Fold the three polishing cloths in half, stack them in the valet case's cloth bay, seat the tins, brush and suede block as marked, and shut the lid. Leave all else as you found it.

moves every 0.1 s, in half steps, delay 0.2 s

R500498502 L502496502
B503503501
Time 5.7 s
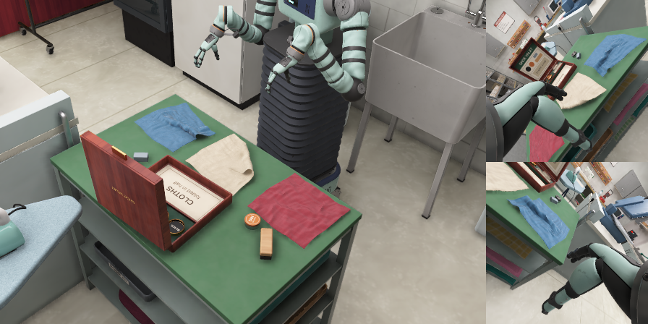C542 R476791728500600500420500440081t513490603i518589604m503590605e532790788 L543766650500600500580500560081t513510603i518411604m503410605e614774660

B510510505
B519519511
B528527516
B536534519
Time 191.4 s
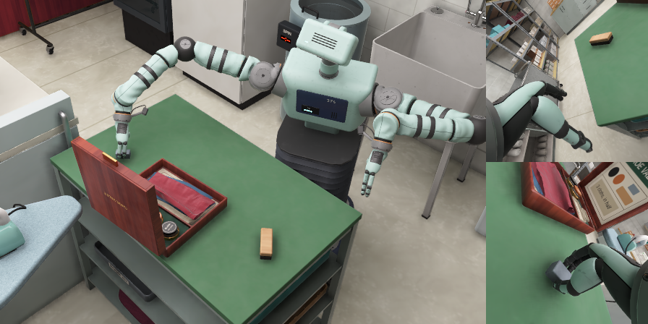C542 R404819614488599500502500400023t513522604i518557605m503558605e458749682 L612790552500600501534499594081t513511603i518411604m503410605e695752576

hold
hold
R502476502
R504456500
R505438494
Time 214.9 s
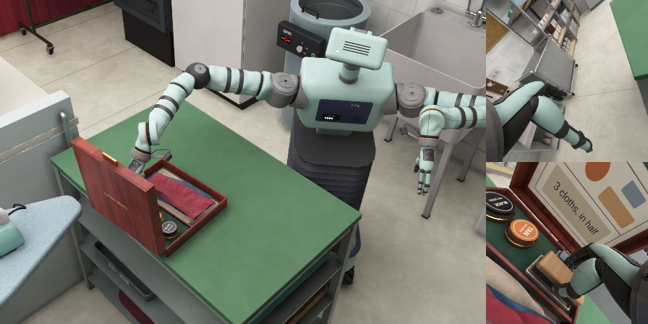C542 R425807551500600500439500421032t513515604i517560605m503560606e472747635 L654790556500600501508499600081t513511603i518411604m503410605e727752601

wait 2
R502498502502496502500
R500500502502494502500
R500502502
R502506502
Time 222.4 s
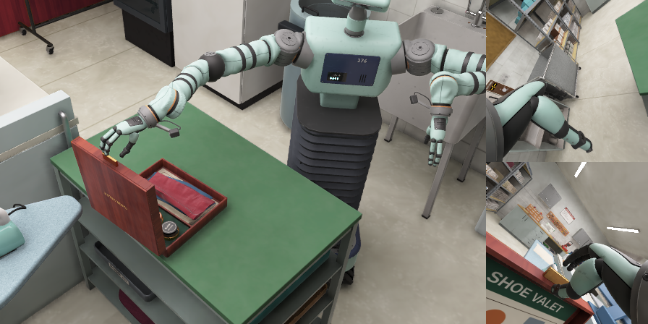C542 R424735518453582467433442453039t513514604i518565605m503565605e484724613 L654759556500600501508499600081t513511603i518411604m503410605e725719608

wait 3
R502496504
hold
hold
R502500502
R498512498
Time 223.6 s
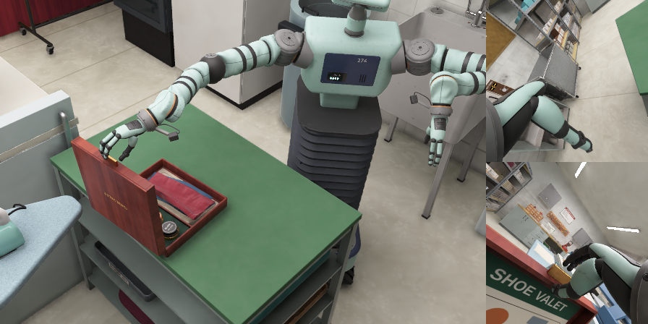C542 R423738517453582467433442453039t513514604i518565605m503565605e485726612 L654759556500600501508499600081t513511603i518411604m503410605e725719608

R527492549505500492500e470484555
R539488561507500491500
R551490566507500489500m500497499
R557496569507500489500
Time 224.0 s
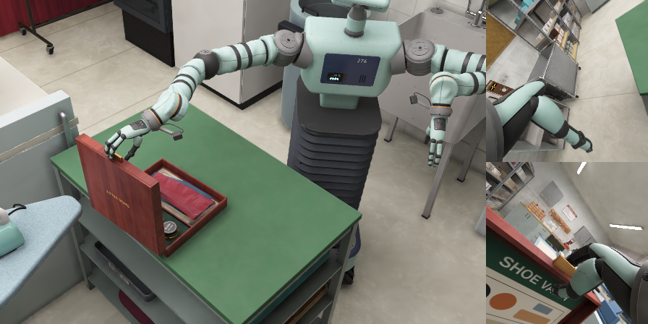C542 R426741523455584469431446452039t513514604i518565605m503566606e479725621 L654759556500600501508499600081t513511603i518411604m503410605e725719608

R557504569507500489500
R557512569
R555518567500500498500m500498500
R553526566495500508500
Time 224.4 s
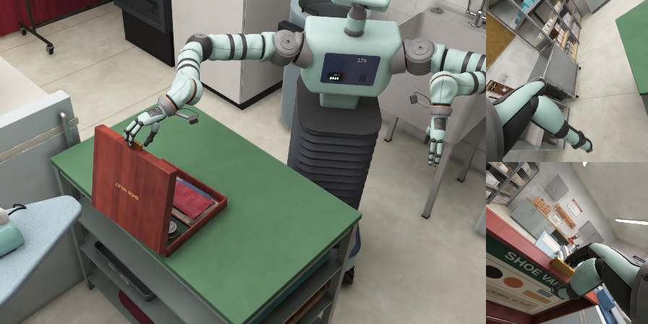C542 R438742538462589473428453449039t513514604i518565605m503565605e473720637 L654759556500600501508499600081t513511603i518411604m503410605e725719608

R553536564490500517500m500498500
R552544560486500521500
R550550558483500524500
R546556555483500524500
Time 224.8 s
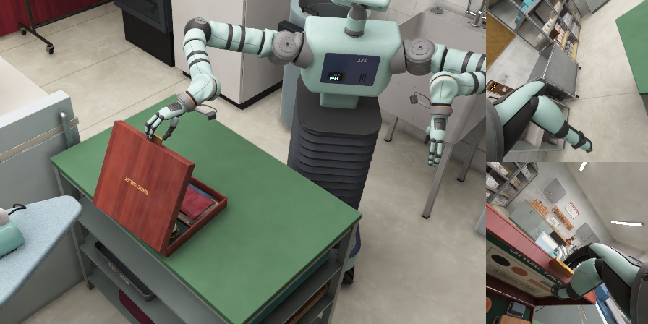C542 R449748552456585470431447451038t513514604i518565605m503564605e472713651 L654759556500600501508499600081t513511603i518411604m503410605e725719608

R544560553483500524500
R541564549483500522500m500501500
R537568544486500519500
R534572540491500511500
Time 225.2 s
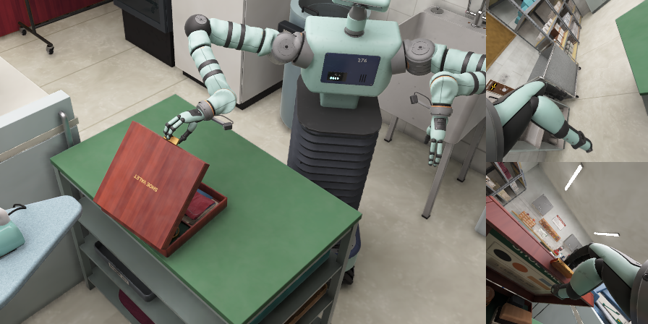C542 R460762566440569459444427460038t513514604i518565605m503563605e471716654 L654759556500600501508499600081t513511603i518411604m503410605e725719607

R528574535e496556479
R521578527500500502500e496558479 Le500502500
R516584520e500570484
R511588513i501501501e500578496
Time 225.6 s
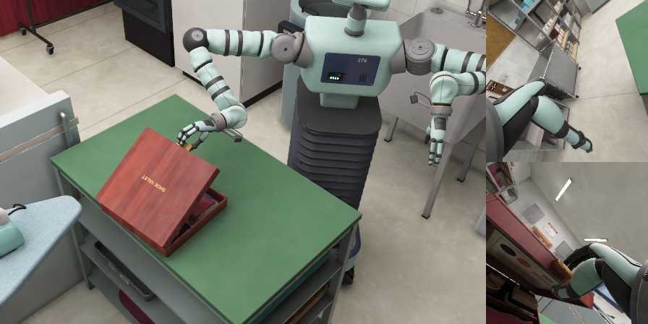C542 R467775574435561454450421465038t513514604i517564605m503564605e470725651 L654759556500600501508499600081t513511603i518411604m503410605e725720607

R505584509i502504501e504580504
R501572506i502506502e507572507 L496500500500500500500
R498552502i502509502e507552509
R498538500i502511502e507540509
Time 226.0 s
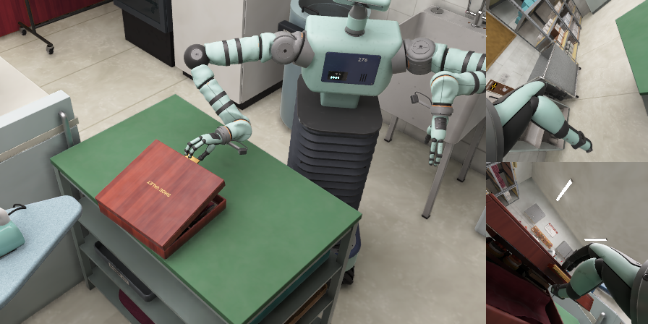C542 R471795579435561454451420465035t513514604i517558604m503564605e470745651 L654760556500600501508499600081t513511603i518411604m503410605e725719607

R498530500i501511501e505530507
R498518500i501510501e505524507
R498510500e503518506
R496506500i500508501e504512504
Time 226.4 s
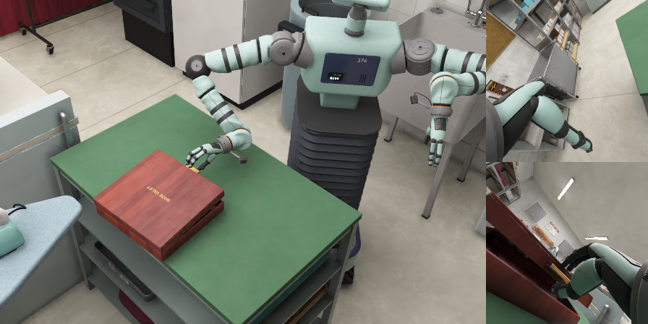C542 R471804579435561454450421464038t513514604i518563605m503564605e472752653 L654759556500600501508499600081t513511603i518411604m503410605e725719608

R496506498e504512504 L500498502
R494506497e504512504
R494506497e504512504
R496504498i500505500e504512504
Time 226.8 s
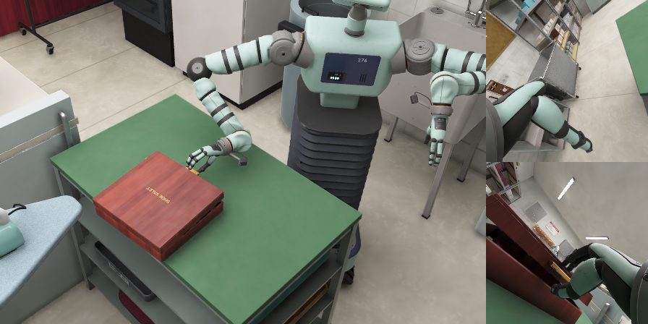C542 R472805579435561455450421464039t513514604i518566606m503564605e472754654 L654759556500600501508499600081t513511603i518411604m503410605e725719608

R498504498e504512504
R496506498e504512502
R496504498i500504499e504510502
R496502498
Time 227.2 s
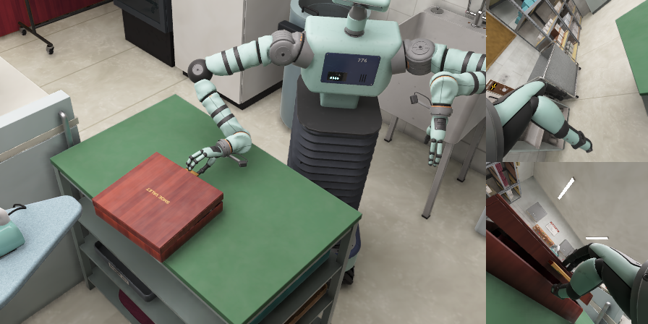C542 R471807579435561455450421465039t513514604i518566606m503564605e473758656 L654759556500600501508499600081t513511603i518411604m503410605e725719608

hold
Ri500504500
hold
R498496500t500497500i501507500m500504500
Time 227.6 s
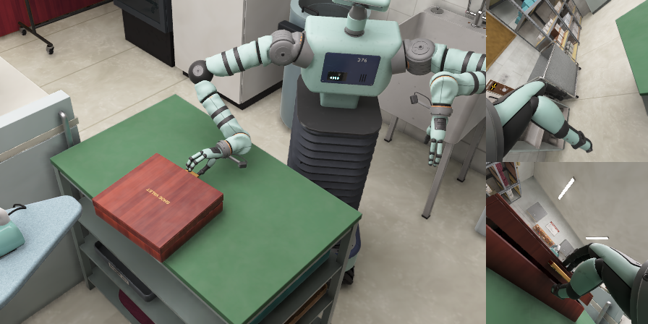C542 R471808579435561455450421464039t513514604i518566605m503564605e473758656 L654759556500600501508499600081t513511603i518411604m503410605e725719608

R500496504505502494500t500491500i501514500m500509500
R503494506510502487500t500486500i501519499m500514500e495488509
R509492513512500481500t500483500i500514500m500517500
R512488517517500476500t500483499i499510499m500517500e492474521
R512476517519500472500e489462523
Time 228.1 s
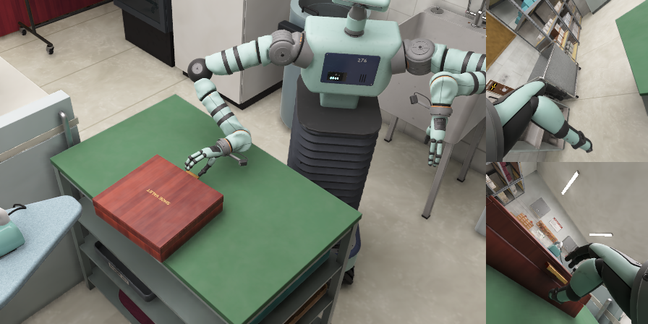C542 R472808581441569459443428460069t512500605i519585605m503579605e472755658 L654760556500600501508499600081t513511603i518411604m503410605e725719608

R512460517519500472500e485434512
R512446517519500472500
R512436517521500470500
R512430515521500470500
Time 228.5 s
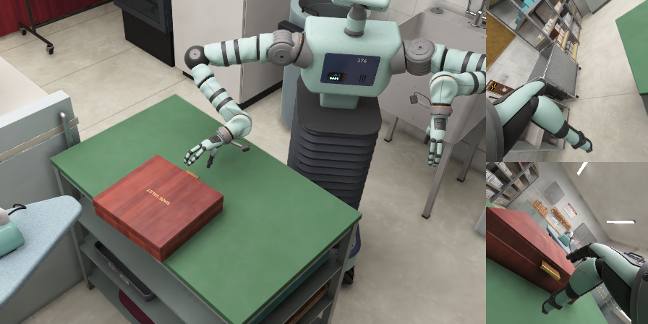C542 R475802584456584469431446452081t512490603i517586605m503590605e470747661 L654759556500600501508499600081t513511603i518411604m503410605e725719608

R512430515521500472500
R512436515519500474500e547334479
R511442513517500476500e560356489
R505452511514502481500e552400500
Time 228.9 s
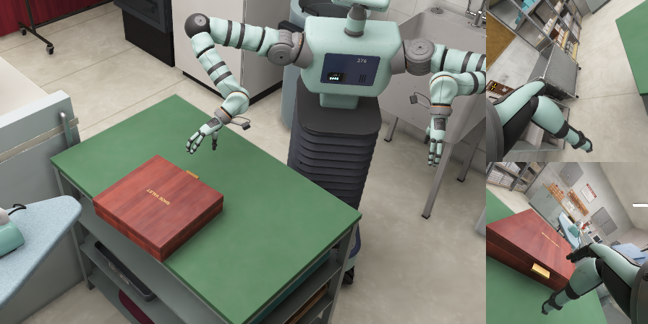C542 R478789588476596483422470444081t512489603i517586605m503590605e472714659 L654759556500600501508499600081t513511603i518411604m503410605e725719608

R503466508510502487500
R499482506
R498494504500500498500
hold
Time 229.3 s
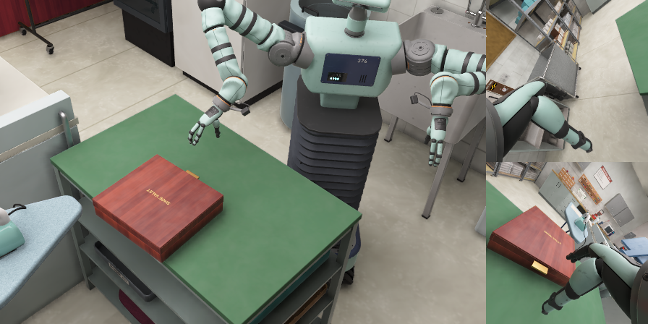C542 R480780590488599492419486443081t512489603i517586605m503590605e483690658 L654760556500600501508499600081t513511603i518411604m503410605e725719608

hold
hold
hold
hold
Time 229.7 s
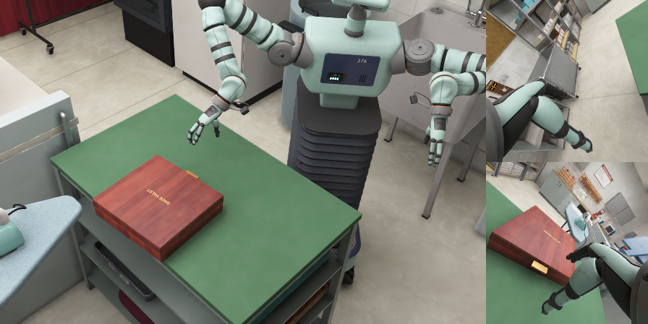C542 R480780590488599492419486443081t512489603i517586605m503590605e483690658 L654759556500600501508499600081t513511603i518411604m503410605e725719608

hold
hold
hold
hold
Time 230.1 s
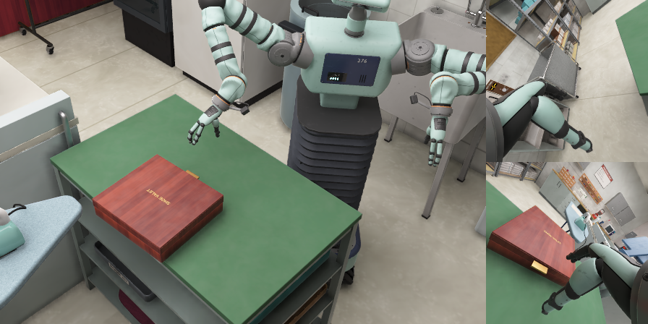C542 R480780590488599492419486443081t512489603i517586605m503590605e483690658 L654759556500600501508499600081t513511603i518411604m503410605e725719608

hold
hold
hold
hold
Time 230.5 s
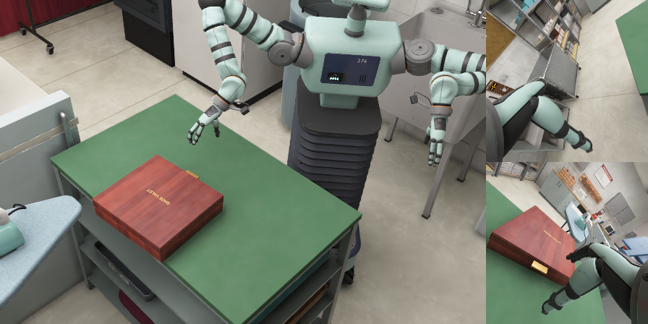C542 R480780590488599492419486443081t512489603i517586605m503590605e483690658 L654759556500600501508499600081t513511603i518411604m503410605e725719608

done
